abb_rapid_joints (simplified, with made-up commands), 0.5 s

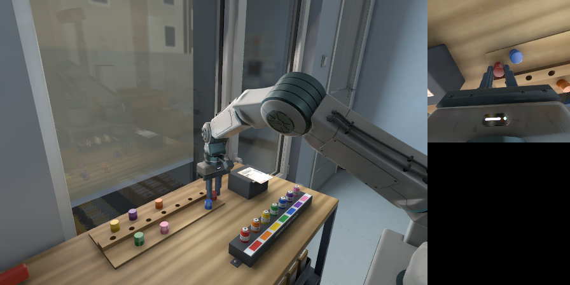R joints 65 56 -43 79 40 61 -14, 57 -609 39, 0 0 -100, 98 -20 0, 24. Torso joints 466. Base. Camera 610 -119 485, -70 -63 -33, -67 74 2
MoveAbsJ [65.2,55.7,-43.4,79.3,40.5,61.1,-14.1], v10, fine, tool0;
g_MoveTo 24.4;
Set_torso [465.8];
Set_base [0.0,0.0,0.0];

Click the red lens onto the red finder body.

MoveAbsJ [57.7,45.6,-48.5,87.1,36.5,64.1,-13.7], v200, fine, tool0;
g_MoveTo 14.8;
